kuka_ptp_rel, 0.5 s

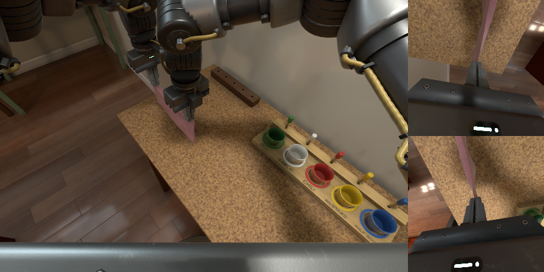R joints 107 -8 -109 86 -69 18 145, 493 44 991, 0 0 -100, 63 -77 0, 2. L joints 106 8 -122 63 -69 27 5, 643 167 991, 0 0 -100, -63 78 0, 2. Torso joints 756. Base. Head 0 56. Camera 121 0 1440, 56 0 -83, 0 -100 0

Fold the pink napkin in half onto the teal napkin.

R: PTP_REL {A1 2.64, A2 4.78, A3 1.43, A4 9.46, A5 0.25, A6 -0.33, A7 -3.92}
R: GRIP(4.7)
L: PTP_REL {A1 2.20, A2 5.02, A3 6.41, A4 13.75, A5 -2.84, A6 -5.48, A7 16.03}
L: GRIP(5.2)
